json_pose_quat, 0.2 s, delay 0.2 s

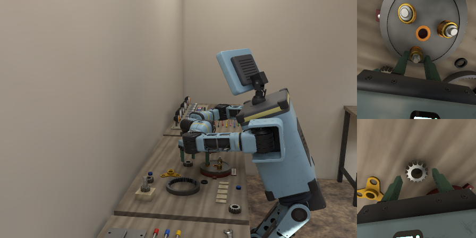R 507 -139 47, 0 0 -100, -60 -80 0, 70. L 376 -89 69, -1 0 -100, -24 97 0, 36. Base. Camera -34 1794 831, 29 -92 -26, -96 -29 -1
{"right": {"position": [0.507, -0.139, 0.047], "rotation": [0.002, 0.948, -0.317, -0.001], "gripper": 0.070}, "left": {"position": [0.376, -0.089, 0.069], "rotation": [0.004, 0.120, -0.993, 0.000], "gripper": 0.036}, "base": [0.000, 0.000, 0.000]}

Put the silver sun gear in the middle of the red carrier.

{"left": {"position": [0.389, -0.051, 0.130], "rotation": [0.004, 0.116, -0.993, 0.000]}}
